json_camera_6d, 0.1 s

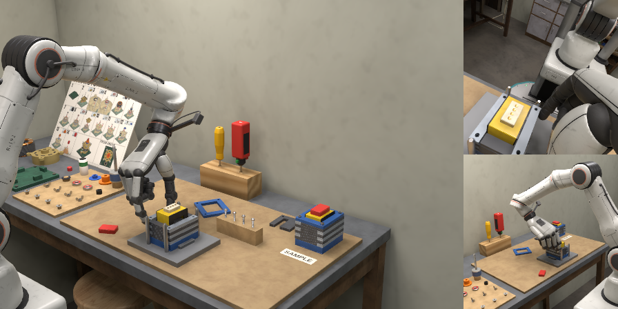R -185 141 1442, 21 96 16, -66 26 -71, 40, tips 21 24 176, 21 109 178, 9 62 106, -14 57 94, -30 56 85. Base. Camera 1496, -2 -94 -33
{"arm": {"position": [-0.185, 0.141, 1.442], "rotation": [0.726, -0.037, -0.687, -0.657, 0.260, -0.708], "gripper": 0.040, "thumb": [0.021, 0.024, 0.176], "index": [0.021, 0.109, 0.178], "middle": [0.009, 0.062, 0.106], "ring": [-0.014, 0.057, 0.094], "little": [-0.030, 0.056, 0.085]}, "base": [0.000, 0.000, 0.000]}

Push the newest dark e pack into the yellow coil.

{"arm": {"position": [-0.188, 0.138, 1.444], "rotation": [0.725, -0.038, -0.687, -0.657, 0.260, -0.708], "gripper": 0.044, "thumb": [0.022, 0.021, 0.176], "index": [0.021, 0.111, 0.178], "middle": [0.009, 0.062, 0.105], "ring": [-0.014, 0.058, 0.094], "little": [-0.030, 0.056, 0.084]}, "base": [0.000, 0.000, 0.000]}
